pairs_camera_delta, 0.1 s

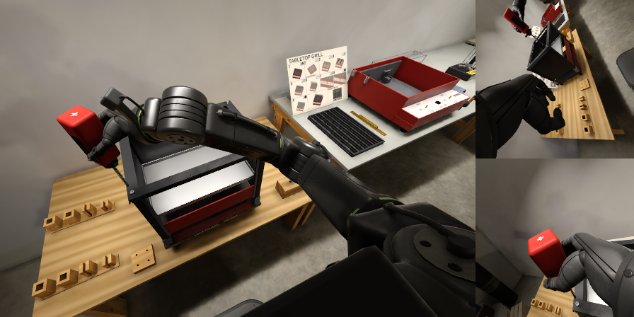R -267 -28 359, -80 59 10, -42 -68 60, 40, tips 7 10 104, 17 60 104, 3 65 105, -11 72 102, -23 60 92. L -573 273 249, -12 55 83, -63 60 -49, 8, tips 14 -25 90, 14 -55 92, 5 -37 62, -8 -33 55, -18 -33 50. Base. Head -23 49. Camera 857, 0 -66 -75

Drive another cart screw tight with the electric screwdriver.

R: position x=-1 y=+2 z=+4 rotation rx=-1.1 ry=+0.8 rz=-0.7 grip=-14 thumb thumb_x=+7 thumb_y=+49 thumb_z=-20 index index_x=+0 index_y=-23 index_z=-7 middle middle_x=+1 middle_y=-14 middle_z=-4 ring ring_x=+0 ring_y=-7 ring_z=-1 little little_x=+0 little_y=-2 little_z=+0 | L: position x=+0 y=+0 z=+0 rotation rx=-0.1 ry=+0.0 rz=+0.0 grip=+1 thumb thumb_x=+0 thumb_y=+0 thumb_z=+0 index index_x=+0 index_y=+0 index_z=+0 middle middle_x=+0 middle_y=+0 middle_z=+0 ring ring_x=+0 ring_y=+0 ring_z=+0 little little_x=+0 little_y=+0 little_z=+0 | base forward=+0 left=+0 turn_left=+0.0
